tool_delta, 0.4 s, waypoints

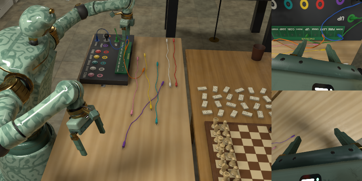R -146 847 817, 31 94 -15, -45 1 -89, 110. L -51 920 1752, -4 100 1, 29 0 96, 64. Base. Camera 1840, 0 60 80, 100 -1 0

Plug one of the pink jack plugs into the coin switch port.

R500500500500500500500 L455490501491541533500 B500500500
